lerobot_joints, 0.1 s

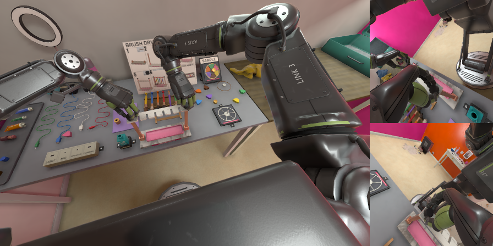R joints 106 15 -118 74 -49 104 32, 442 -123 225, 0 -1 -100, -95 -33 0, 20, tips 15 28 124, 24 63 126, 6 63 126, -10 41 61, -21 40 55. L joints 88 41 -88 90 124 -78 -74, 443 121 226, 0 -1 -100, 48 88 -1, 19, tips 15 -30 124, 24 -64 125, 7 -65 125, -10 -43 56, -22 -41 51. Torso joints 449. Base. Head -16 56. Camera 93 -18 625, 53 -15 -83, -27 -96 0
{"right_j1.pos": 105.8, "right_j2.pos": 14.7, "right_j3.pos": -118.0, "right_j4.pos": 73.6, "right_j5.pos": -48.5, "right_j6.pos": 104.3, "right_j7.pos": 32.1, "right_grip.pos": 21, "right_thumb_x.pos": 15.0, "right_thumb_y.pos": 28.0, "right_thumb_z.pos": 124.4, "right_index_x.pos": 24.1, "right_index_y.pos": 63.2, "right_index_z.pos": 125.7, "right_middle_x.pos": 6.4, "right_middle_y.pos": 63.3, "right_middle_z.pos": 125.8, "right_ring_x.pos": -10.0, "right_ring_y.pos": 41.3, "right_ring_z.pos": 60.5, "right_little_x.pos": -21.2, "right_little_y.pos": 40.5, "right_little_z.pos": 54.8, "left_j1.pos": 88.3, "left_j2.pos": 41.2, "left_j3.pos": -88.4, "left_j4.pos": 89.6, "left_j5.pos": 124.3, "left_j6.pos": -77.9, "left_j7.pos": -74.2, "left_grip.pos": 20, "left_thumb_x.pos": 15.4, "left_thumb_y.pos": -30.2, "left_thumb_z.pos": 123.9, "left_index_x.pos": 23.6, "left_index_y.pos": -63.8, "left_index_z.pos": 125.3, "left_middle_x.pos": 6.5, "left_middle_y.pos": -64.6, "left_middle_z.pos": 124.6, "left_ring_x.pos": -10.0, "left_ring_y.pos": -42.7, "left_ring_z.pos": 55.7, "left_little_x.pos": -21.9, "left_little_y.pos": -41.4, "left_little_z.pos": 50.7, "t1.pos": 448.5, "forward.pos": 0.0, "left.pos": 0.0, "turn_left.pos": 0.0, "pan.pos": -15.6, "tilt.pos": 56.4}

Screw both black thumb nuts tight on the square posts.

{"right_j1.pos": 105.9, "right_j2.pos": 17.6, "right_j3.pos": -118.5, "right_j4.pos": 72.6, "right_j5.pos": -42.3, "right_j6.pos": 100.5, "right_j7.pos": 43.4, "right_grip.pos": 6, "right_thumb_x.pos": 16.0, "right_thumb_y.pos": 30.1, "right_thumb_z.pos": 124.5, "right_index_x.pos": 23.1, "right_index_y.pos": 63.2, "right_index_z.pos": 125.7, "right_middle_x.pos": 6.3, "right_middle_y.pos": 61.3, "right_middle_z.pos": 124.8, "right_ring_x.pos": -10.0, "right_ring_y.pos": 40.3, "right_ring_z.pos": 62.5, "right_little_x.pos": -21.5, "right_little_y.pos": 39.5, "right_little_z.pos": 55.9, "left_j1.pos": 89.3, "left_j2.pos": 35.6, "left_j3.pos": -89.4, "left_j4.pos": 83.0, "left_j5.pos": 126.4, "left_j6.pos": -88.0, "left_j7.pos": -88.0, "left_grip.pos": 4, "left_thumb_x.pos": 15.5, "left_thumb_y.pos": -42.1, "left_thumb_z.pos": 120.9, "left_index_x.pos": 22.6, "left_index_y.pos": -57.0, "left_index_z.pos": 123.3, "left_middle_x.pos": 5.5, "left_middle_y.pos": -59.7, "left_middle_z.pos": 122.6, "left_ring_x.pos": -10.1, "left_ring_y.pos": -43.0, "left_ring_z.pos": 55.6, "left_little_x.pos": -21.5, "left_little_y.pos": -41.4, "left_little_z.pos": 50.6, "t1.pos": 445.9, "forward.pos": 0.0, "left.pos": 0.2, "turn_left.pos": 0.0, "pan.pos": -15.6, "tilt.pos": 56.4}
